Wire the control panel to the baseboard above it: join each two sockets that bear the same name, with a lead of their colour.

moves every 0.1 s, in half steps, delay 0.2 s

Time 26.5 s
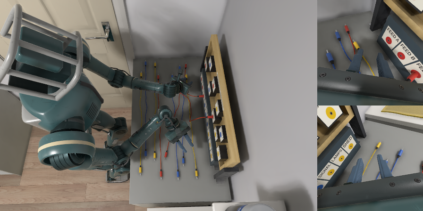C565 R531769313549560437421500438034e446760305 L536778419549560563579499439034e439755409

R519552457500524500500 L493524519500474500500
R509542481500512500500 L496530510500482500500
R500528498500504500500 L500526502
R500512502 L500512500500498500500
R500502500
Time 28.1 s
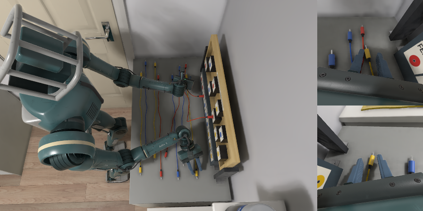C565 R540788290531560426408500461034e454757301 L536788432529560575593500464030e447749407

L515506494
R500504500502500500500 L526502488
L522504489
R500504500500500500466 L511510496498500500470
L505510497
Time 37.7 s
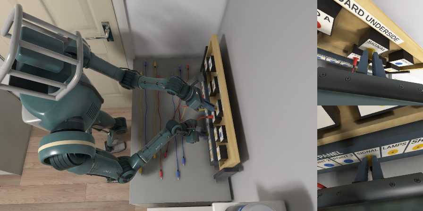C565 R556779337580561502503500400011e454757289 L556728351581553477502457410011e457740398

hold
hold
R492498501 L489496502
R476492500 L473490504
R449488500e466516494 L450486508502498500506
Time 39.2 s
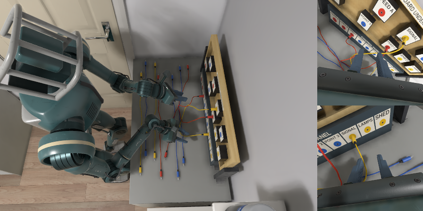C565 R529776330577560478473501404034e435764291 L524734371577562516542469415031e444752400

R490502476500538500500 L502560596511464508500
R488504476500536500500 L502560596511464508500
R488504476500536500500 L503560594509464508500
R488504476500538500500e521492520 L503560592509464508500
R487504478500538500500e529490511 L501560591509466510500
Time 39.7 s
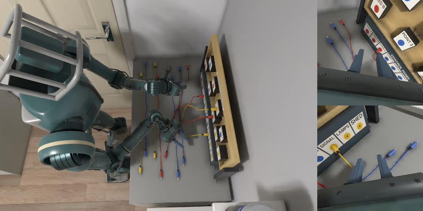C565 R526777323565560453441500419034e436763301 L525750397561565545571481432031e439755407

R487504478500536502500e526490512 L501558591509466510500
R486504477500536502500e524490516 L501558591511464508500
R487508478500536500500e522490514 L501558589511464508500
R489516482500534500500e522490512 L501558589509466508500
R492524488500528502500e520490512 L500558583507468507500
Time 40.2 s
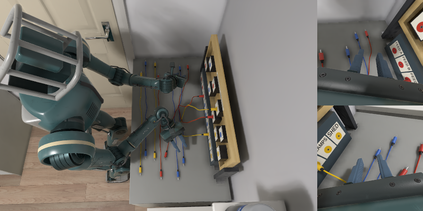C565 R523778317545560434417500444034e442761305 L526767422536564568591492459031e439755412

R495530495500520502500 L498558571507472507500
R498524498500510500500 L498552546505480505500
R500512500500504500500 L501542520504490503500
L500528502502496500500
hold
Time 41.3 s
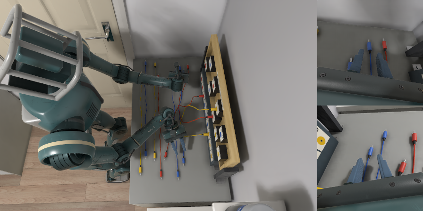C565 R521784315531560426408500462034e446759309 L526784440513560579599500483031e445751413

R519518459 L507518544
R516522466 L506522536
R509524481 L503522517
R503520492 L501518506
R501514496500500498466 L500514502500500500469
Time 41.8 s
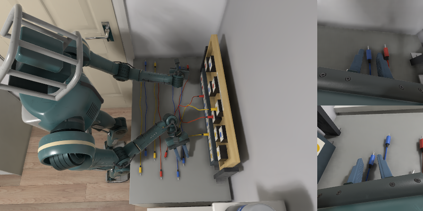C565 R525788307530560426408500462034e447759304 L527789449513560579599500484031e445750416

hold
R502504502 L500504498
hold
R503504505 L503504496
hold
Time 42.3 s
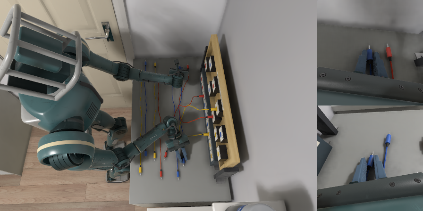C565 R525791306531560426408500462014e447759303 L527791450513560579599500484012e446749416

hold
hold
R502490511502496500500 L501496494496504499500
R503474521504492501500 L502484490492510497500
R504444535504486499500 L500464486491516492500
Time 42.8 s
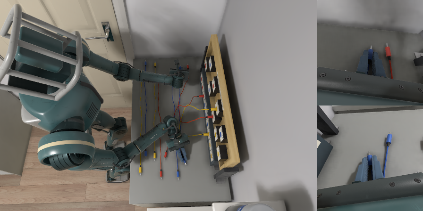C565 R525791306531559426408500462011e447759304 L527791449513560579599500484011e446749416

R504420549505482497500e491498527 L498448477488524488500
R507408556505480495500 L499442471486528488500
R503406555505478495500 L499438471484528487500
R493414552505476495500 L501436470484530487500
R476430545507476495500 L501436468484530485500
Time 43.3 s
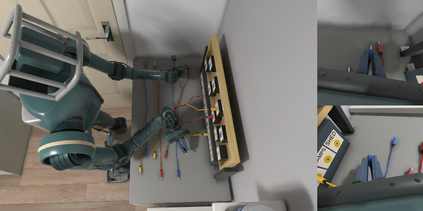C565 R527775316542562434414504450011e446759308 L527781444531566569594490467011e436755421

R447456536507476495500e482512477 L501438468484530485500e475508514
R426480530507474497500 L501440470484530487500
R429498539507472497500e459520469 L505442468484530487500
R443508560507472495500e473512479 L509446469484528487500
R467514586507472495500e492502499 L515452468484528487500
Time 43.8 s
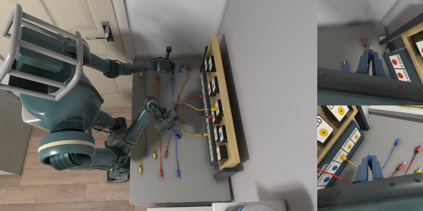C565 R516759328558564450428511431011e442761305 L527764436557569546579472445011e429757426

R489518604509472495500e510494516 L518456466484530485500
R497520615509470495500e527488521 L517458468484530485500
R499520615509470495500e531486521 L517458468484530487500
R509520607509470495500e531484519 L518456466484530487500
R521524595509470495500e526486514 L518456466484530485500
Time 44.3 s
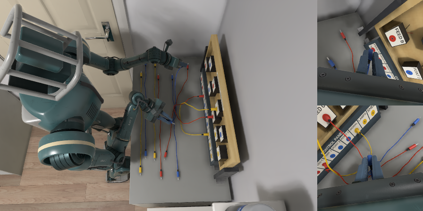C565 R508763352572563472450519416011e442761306 L531751427574565517556453432011e428756430

R538528575509470495500 L517456468484530485500
R558532556509470495500 L517456468484530487500
R579538535509470495500 L516456466484530487500
R592542519509470495500 L515456468484530487500e515490505
R596538508509474495500 L521464473486526488500
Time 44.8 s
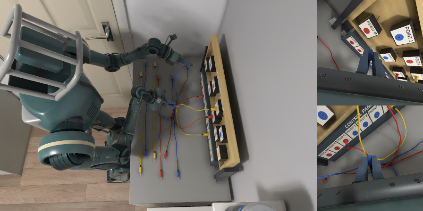C565 R516770375579561497476527407011e449757309 L535739418582555486529437428011e430753434

R595530504507478495500 L530470479488522490500
R585520502505484497500 L538482488491516492500
R571510500504490499500 L545492495493512495500
R549502500 L537498498496508497500
R529500499500498500500 L524500500498504498500
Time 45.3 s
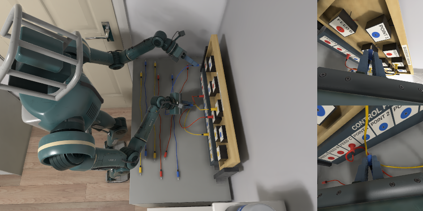C565 R540779378580557518498533406011e460753303 L543729412581543461506427432011e436749435

R514498500
L504500501
L500500500
hold
hold
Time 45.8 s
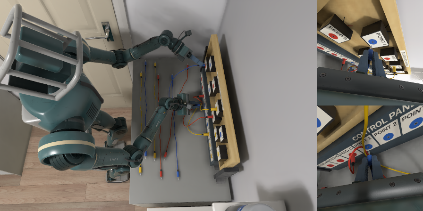C565 R548779378579557521500534406011e463750304 L549729411581541457502426433011e440747435

hold
hold
hold
R501496496
R500492490
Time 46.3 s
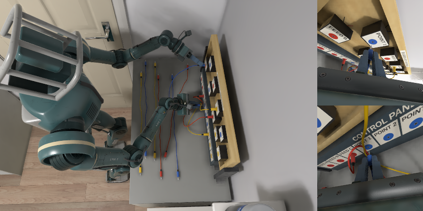C565 R548779378579557520500534406011e463750304 L548729411581541457502426433011e440747435

R501484482
R501480480
R504488487
R506500499
R502510511
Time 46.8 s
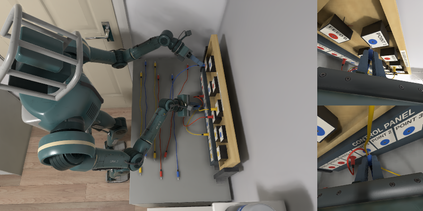C565 R548776375579557521500534406011e464750301 L548729411581541457502426433011e440747435

R497516518
R495516517
R496512512
R497506508
hold
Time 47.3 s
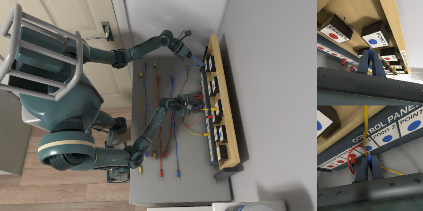C565 R548779378579557520500534406011e464750303 L548729411581541457502426433011e440747435

hold
hold
R492498499
R480494499
R464488498
R447484499
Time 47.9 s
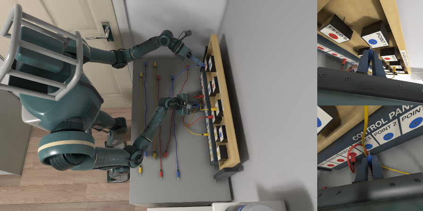C565 R547779378579557521500534406011e463750304 L549729411581541457502426433011e440747435

R438482498
R434482497
R438480498
R443482499
R458488499
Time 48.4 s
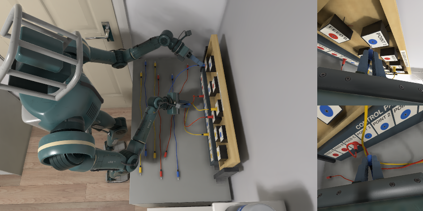C565 R533775378579557521500534406011e457755300 L548729411581541457502426433011e440747435

R474494500
R488498500
hold
hold
hold
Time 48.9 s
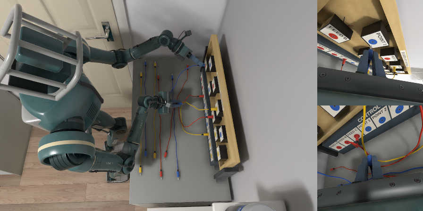C565 R523772378579557520500534406011e453757298 L548729411581541457502426433011e440747435

hold
R494498499
R484496499e486508498
R466494496
R452492494
R443492490
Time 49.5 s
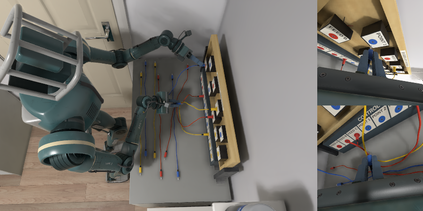C565 R520771378579557521500534406011e452758298 L549729411581541457502426433011e440747435

R439490492
R442490492
R448492493500500500500
R463494494
R478496496
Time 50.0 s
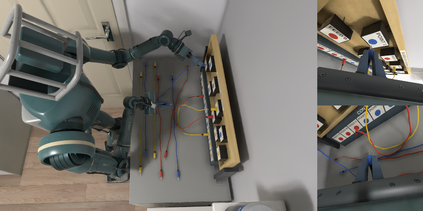C565 R504769376579557521500534406011e445761295 L548729411581541457502426433011e440747435

R490498498
hold
hold
hold
R511494506
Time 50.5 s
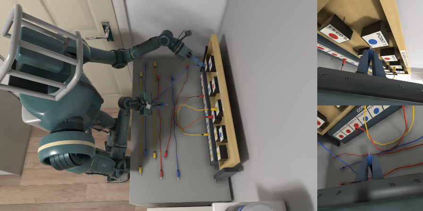C565 R500768375579557521500534406011e442762294 L548729411581541457502426433011e440747435

R522486512
R539474523
R554464529
R568464528
R575472523
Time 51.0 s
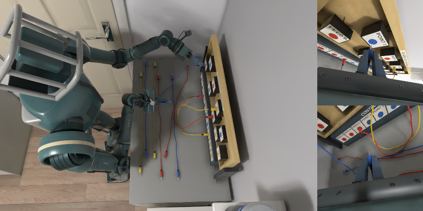C565 R506764378579557521500534406011e446761298 L548729411581541457502426433011e440747435

R581484513
R585496504
R585502500
R582508497
R570524495e518488503
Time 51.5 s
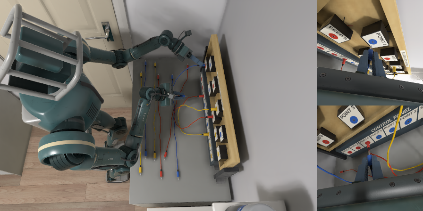C565 R530759382579557520500534406011e460752306 L548729411581541457502426433011e440747435

R552540490
R536552488
R529558487
R522558489
R517552493
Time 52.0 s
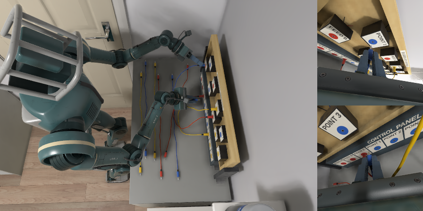C565 R544768380579557521500534406011e463750305 L548729411581541457502426433011e440747435

R511538494
R507524495
R504512499
hold
R500500500
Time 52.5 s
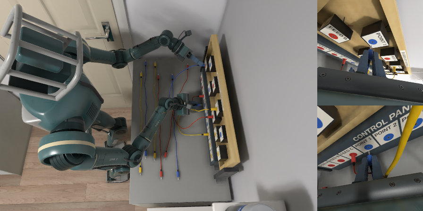C565 R548779378579557521500534406011e462751305 L548729411581541457502426433011e440747435

hold
hold
R504500499500498498500 L504498499
R510500500 L509498497500502500500
R512500498 L511498498
R510498500 L512500500500502500500
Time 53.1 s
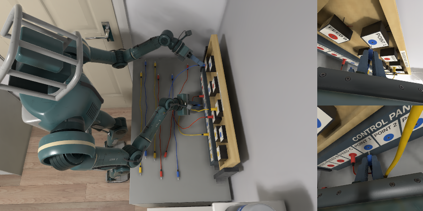C565 R548779378580557521501534406011e462751304 L549729411580541457502426433011e441747435

R510498502 L512500500
R510500502 L510500500
R512500500 L510500500
R510498500 L510498502
R508498499 L508500501
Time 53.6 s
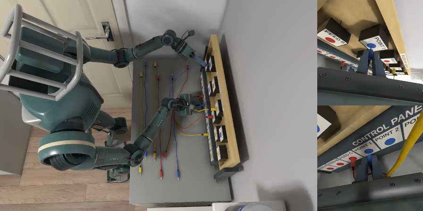C565 R551779378580557522501534406011e464750305 L552729411580541456501426433011e443745435

L506500501
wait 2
R511498498 L512500500
R516496499 L518500501
R521496497 L520498501
R521494497 L522498502
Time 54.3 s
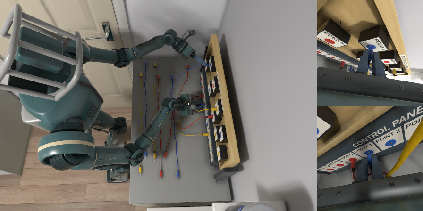C565 R552779378579557522501534406011e465749306 L553729411580541455501426433011e444744435

R525494496 L528498503
R527494496 L530498503
R525494496 L526498502
R525494496 L524498502
hold
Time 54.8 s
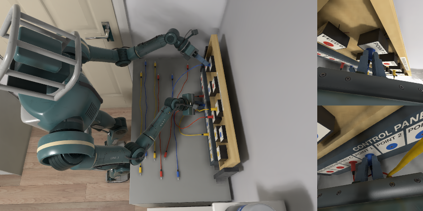C565 R554779378578558522501534406011e466747306 L555729411578542454501426433011e447742435

R521494497 L522498502
R515496496 L514498502e500504488
R507496497 L506500501
R500498498 L500500500
R498498498 L498500500
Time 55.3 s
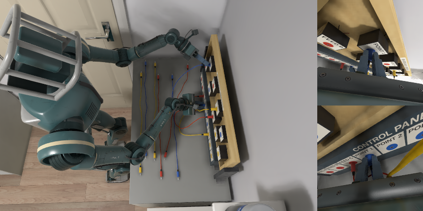C565 R554779378578558522501534406011e466747306 L555729411579542455501426433011e447742434

R498498498 L498500500
hold
hold
R498498498500500500514 L496500499500500500514
hold
hold
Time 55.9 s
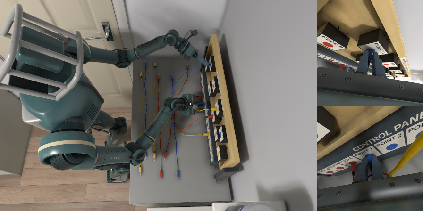C565 R554779378579557522501534406011e466748306 L555729411580541456501426433011e446744434

hold
R492498499 L491498503
R476494498 L477494506
R456490495 L454490511502498502508
R434486493 L430490517502496502500
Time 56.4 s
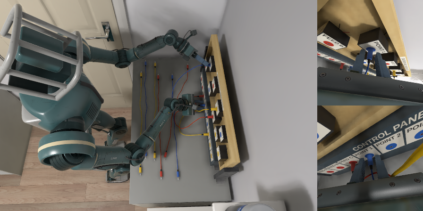C565 R553779378579557522501535406025e465748305 L554729411580541456501426433025e445744434

R418486494498502500508 L412500516506492503500e438532520
R410488495498506500500 L403518508513484508500e429536511
R412484495498512502500 L402532504516478511500e424534506
R418472494495520503500 L405538509518476511500e422530505
R424466491491526505500 L412544520518476511500e422526503
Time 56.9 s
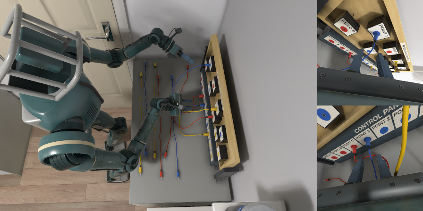C565 R535775377580557520500534406033e457755300 L535729415581546464508429430033e431751439

R430466482491530507500 L420550531518476511500e422520503
R439472467491534507500 L430558543518476511500e422514505
R447486451489534506500 L440564557518476511500e422510505
R465504441489534506500 L447566564518476511500e427506502
R489526441491534507500 L451566565518476511500e431502501
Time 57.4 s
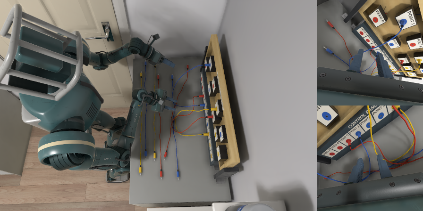C565 R515767372579561497476527407033e447759307 L511741421581557492532444423033e409757440

R510534453491530505500e504498503 L461554554514480511500e445500499
R517532468493522503500 L473538538509488506500e464500498
R515522482496514501500 L486520522506492503500e480500497
L494508509
hold
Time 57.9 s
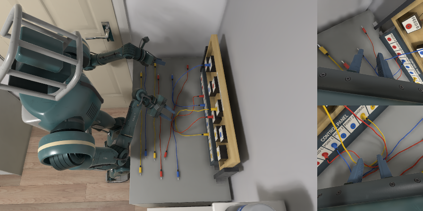C565 R512773359572563471450519415033e445759308 L500757436576564515550458424033e393758440

R500500500
hold
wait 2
Re513496494
Re520494491
hold
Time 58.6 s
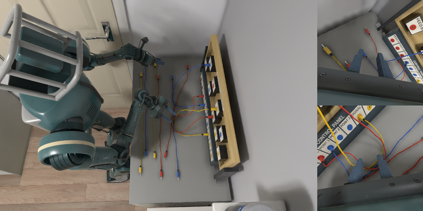C565 R513774358571563469448518416033e446759308 L499758437575564517552459425033e392757440

hold
hold
B495501496
B483503483
B468505468
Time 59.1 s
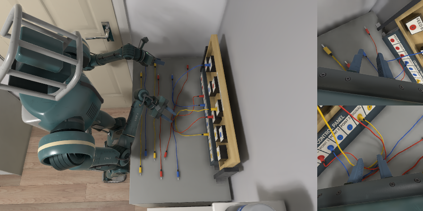C565 R513774358571563469448518416033e448758307 L499758437575564517552459425033e392758440

R496498499500500500500 B457507459
B457507458
B466506467
B482503482
hold
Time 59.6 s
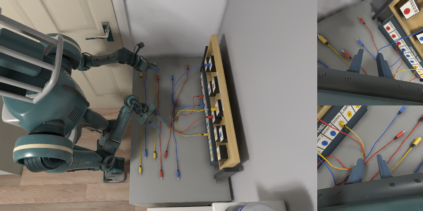C565 R496774345567563461439518423033e426758302 L492757425577564508543459419033e386758440

hold
hold
hold
hold
hold
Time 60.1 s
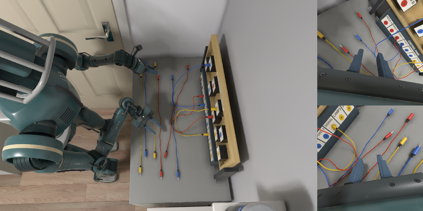C565 R492774342566563459436517425033e420758301 L490758422577564506540459418033e384758440

R502502492498504502508 L512506506502496502505
R506504480496510502500 L526512512506492502500
R513508462494518504500 L548524523512486504500
R517512448490526508500 L565532533518480506500
R519514440488530510500 L579536540520474508500e581504466
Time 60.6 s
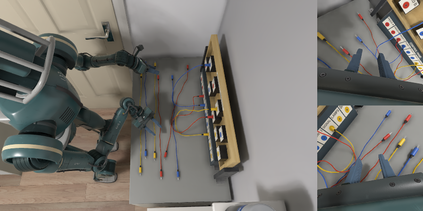C565 R493775340564563456434516427041e421758301 L492759424576565509543461418038e387758439

R519514438488532508500 L583538542522472508500e587500460
R517520446488528508500 L583540542522474508500e589492464
R513528460490524506500 L583540542522474508500e589484464
R506532478494516504500 L583538544522472508500
R502530492 L581538540522472508500
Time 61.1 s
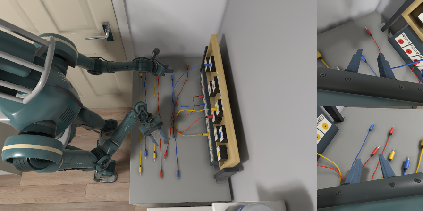C565 R498779325545561435416504446041e426755303 L513769434565566537563480425038e408758431

R500518500500502500500 L569540533518478506500
R500506500 L552542525514482506500
L528540515510488504500
L510532504
L500520500
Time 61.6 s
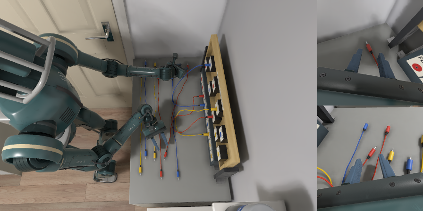C565 R498784322538560430412501453041e427754305 L533780444549561562580498440038e431749421

hold
hold
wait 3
R502500500
L502500500
hold
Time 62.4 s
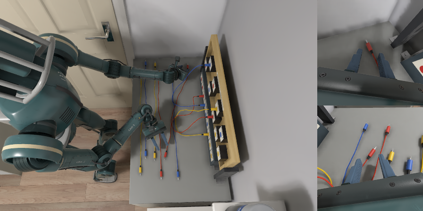C565 R498784322539560430412501453041e427754305 L534784444547560564581499441038e433748420

hold
L500500500
hold
R502500498 L502502506
R506504490 L508506514
R510508478 L518512524
R515512468 L525518534
